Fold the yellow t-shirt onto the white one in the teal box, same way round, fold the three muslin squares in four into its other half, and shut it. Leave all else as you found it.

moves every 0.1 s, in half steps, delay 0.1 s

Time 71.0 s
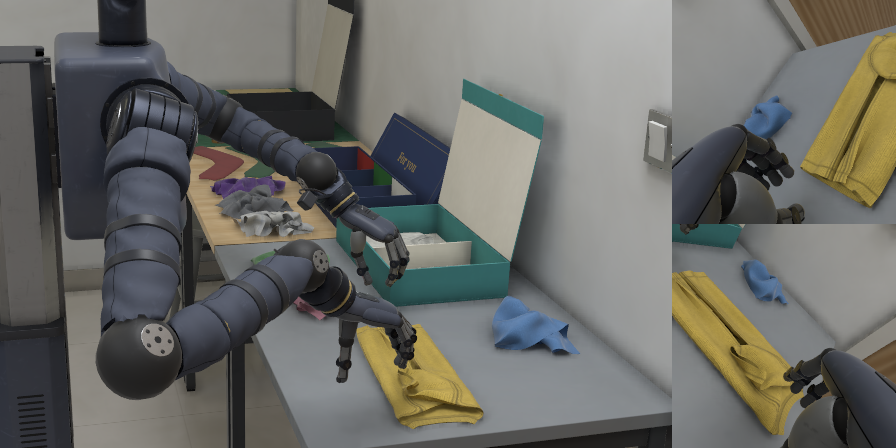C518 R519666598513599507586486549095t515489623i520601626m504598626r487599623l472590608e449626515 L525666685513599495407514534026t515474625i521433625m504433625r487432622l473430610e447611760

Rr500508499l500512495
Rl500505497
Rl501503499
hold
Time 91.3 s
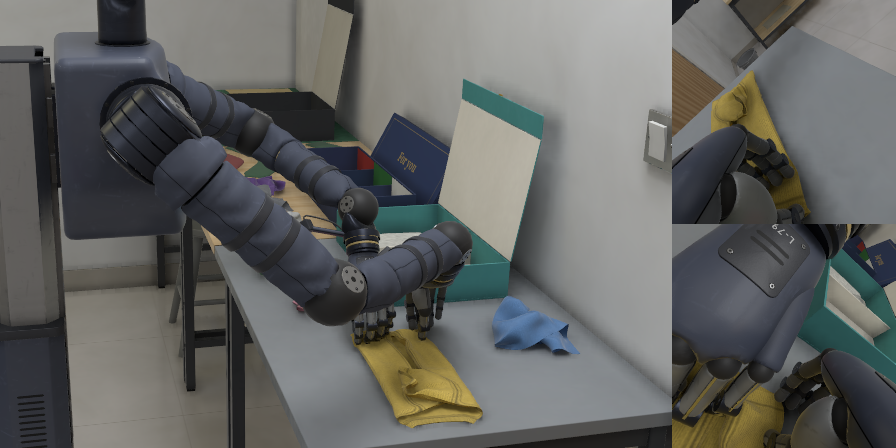C518 R542685673500600500481500598026t515527624i521567625m504568625r488566622l472568610e503634587 L516685666500600500481500598023t515472624i521434625m504434625r487434622l473432610e463615747

R502506494t502521494i500490497m500494498 L502504494t502479493i499512496m500505498r500505500l500505499
R502504494r500498500 L502504494m500505499r500503500
R502504494i500494499m500497500r500498500l500498500 L501502496i500506499r500502500l500502500
R502504494t501506498m500497500r500497500l500497500 L501502496t501494498i500505499
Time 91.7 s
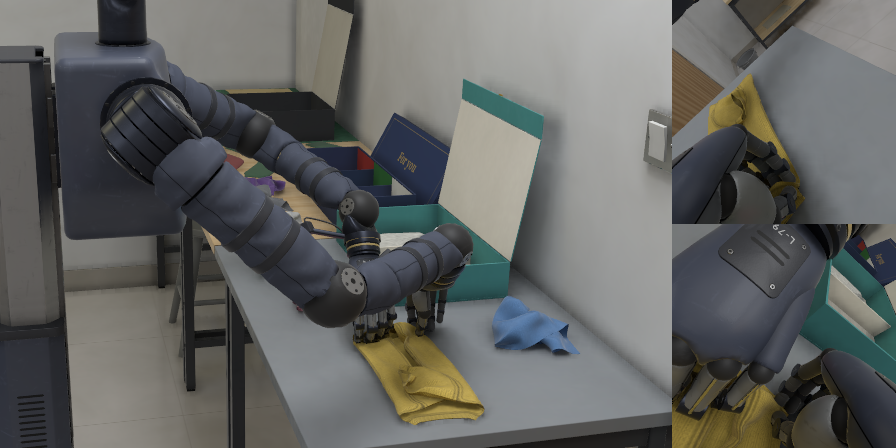C518 R543685672500600500481500598003t516543620i521560623m504563624r488562622l472564610e503635586 L516685665500600500481500598001t516457620i521442623m504439623r487440622l473438609e463615746

R502504494t501506498i500494499m500497500 L501504496t501493498i500506499m500502500r500502500l500502500
R502506492t501507498i499494498m500496499r500498500l500498500 L502504494t501492498i500507498m500503500r500502500l500503500
R502506492t501507498i499493498r500498500l500498500 L502504494r500502500
R502506492m500497499r500498500l500498500 L502504494t501491497i499508498m500503500r500502500l500503500
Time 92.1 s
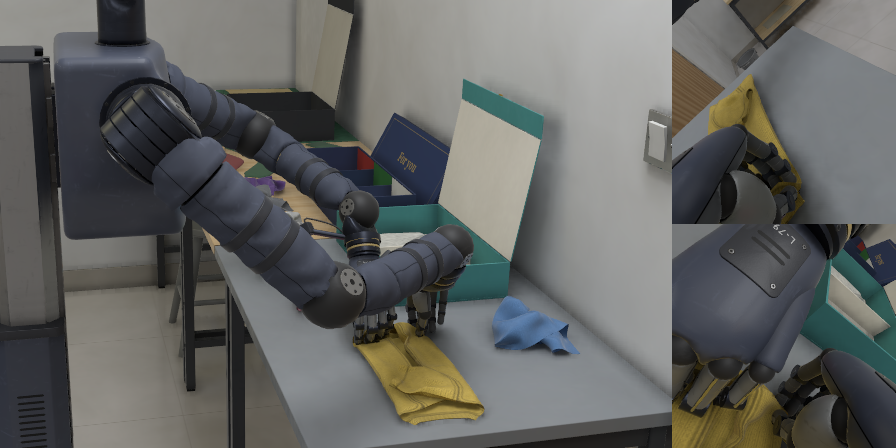C518 R543685671500600501481499598001t516544620i521560624m504560624r488559622l472561610e503635585 L516685664500600500480500598000t517456621i521442624m504441623r487442622l472440609e464616745

R502508492t501508497i500492498m500497499r500498500l500498500 Lt501490496i499509497r500502500
R502508494r500498500 L501506498m500503500r500502500
Ri500491498m500497500l500499500 L501506498t501489496i500509497l500501500
Rl500499500 Lr500501500l500501500
Rt501509496m501496499r500499500l500499500 Li499510497m500503499r500501500l500501500
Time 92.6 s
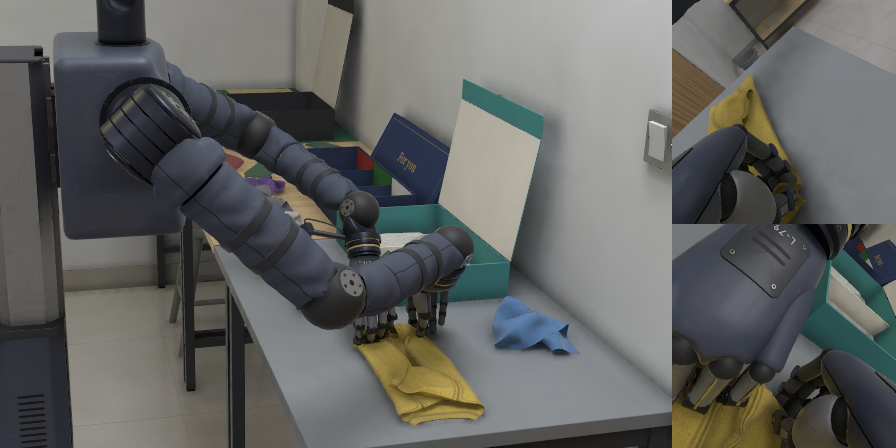C518 R543685671500600501481499598000t516544620i521559624m504558624r488556622l472558609e503635585 L516685664500600500481500598000t516457621i521443625m504443624r487445622l472443609e464616745

R501510496i499491497l500498500 Lt501488495r500502500l500501500
Rr500499500 Ll500501500
Rt501510497m500497499 Lt501487495i500510496l500501500
hold
Rt502510496i500490497m500497499r500499500 Lm501503499
R502508494t502511496m500496499l500499500 L500504500i499510496
R502498492i500489497r500499500 L501494498
R503486489496500501500r500499500 L502482494m500504499l500501500
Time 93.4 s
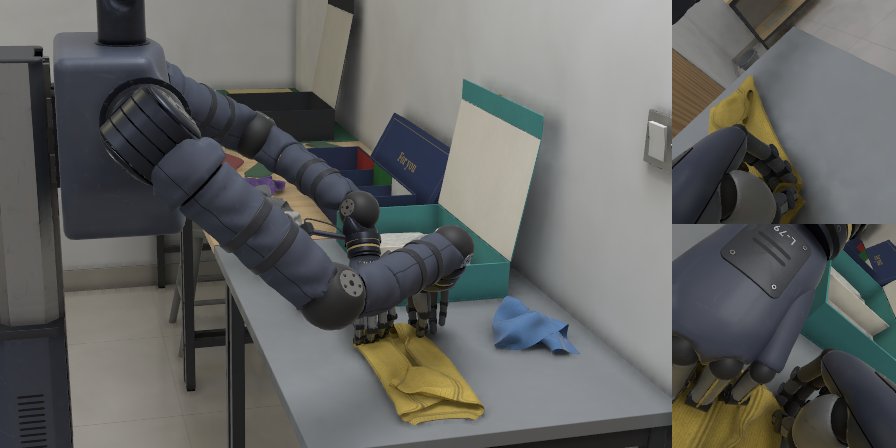C518 R543685670500600501481499598000t516545621i521559625m504557624r488555622l472556609e503635584 L516685664500600500481500598000t516456622i521443625m505443624r487447622l472444609e464615745

R505466485t502511495i499488496m500496498r500498500l501499500 L504464487
R506450481t502512495m500496499 L503452482500502500500i499511496
R506446475504500501500l500499500 L503448476502502501500t501487495r500501500
R505450470506500502500 L504450472504500501500
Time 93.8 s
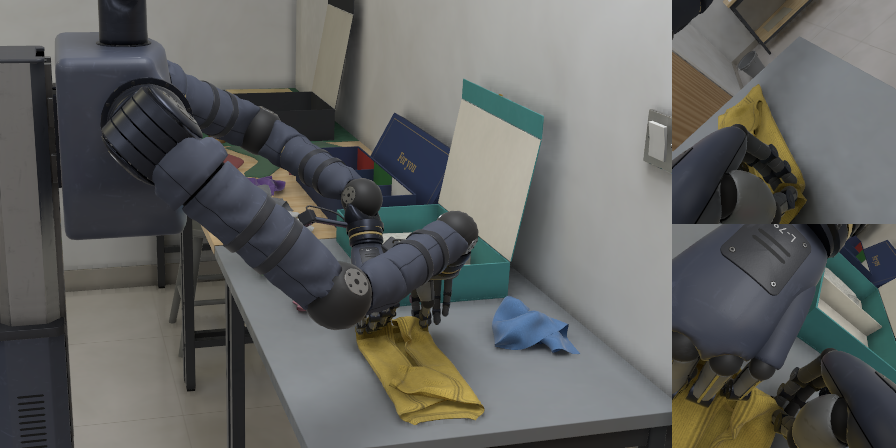C518 R544676666500600500481500598000t515545621i521559625m504555624r488553622l473555609e505633580 L517676660500600500481499598000t516456622i520443625m504443625r487447622l472445609e467612745

R507456464508500502500i499488496m500496498r500499500l500499500 L506454466504500501500
R509458463510500503500 L507458462504500501500t502487494i500512496m500505498l500501500
R506468466508500502500 L508466467
R504478474506500502500t502513495i500487496 L506476475502500501500r500501500
